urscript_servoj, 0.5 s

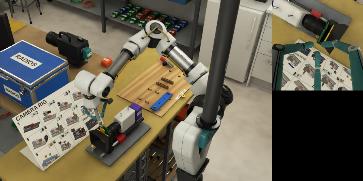R joints 120 8 -105 107 112 -88 9, 480 49 222, 7 -26 -96, 14 96 -24, 21, tips 0 -17 199, 15 9 200, -15 8 200. Torso joints 402. Base. Camera -286 839 1300, 44 -63 -64, -81 -58 1
servoj([2.0907, 0.1397, -1.8318, 1.8611, 1.9466, -1.5354, 0.1557])
rq_move(224)
set_thumb([0.000, -0.017, 0.199])
set_index([0.015, 0.009, 0.200])
set_middle([-0.015, 0.008, 0.200])
set_torso([0.402])
set_base([0.000, 0.000, 0.0000])

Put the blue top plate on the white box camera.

servoj([2.0587, 0.7111, -2.0572, 2.3844, 1.1588, -1.1632, 0.6159])
rq_move(206)
set_thumb([0.000, -0.024, 0.199])
set_index([0.021, 0.012, 0.200])
set_middle([-0.021, 0.012, 0.200])
set_base([0.000, 0.000, 0.0003])
